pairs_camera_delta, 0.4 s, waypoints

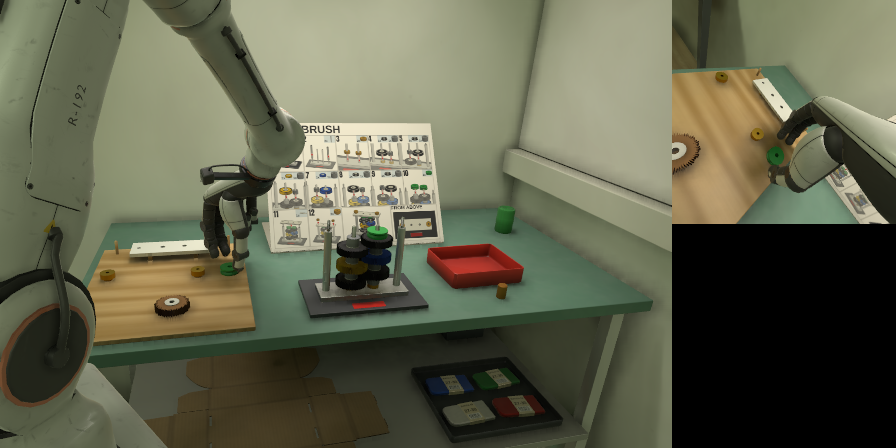R -212 60 965, -5 93 36, -63 -31 71, 54, tips 21 29 177, 34 104 178, 9 104 178, -14 57 94, -30 55 85. Base. Camera 459, 5 -93 -36

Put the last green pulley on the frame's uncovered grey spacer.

position x=+1 y=+7 z=+3 grip=-3 thumb thumb_x=+0 thumb_y=+3 thumb_z=+0 index index_x=+0 index_y=-2 index_z=+0 middle middle_x=+0 middle_y=-1 middle_z=+0 ring ring_x=+0 ring_y=+0 ring_z=+0 little little_x=+0 little_y=+0 little_z=-2 | base forward=+0 left=+0 turn_left=+0.0
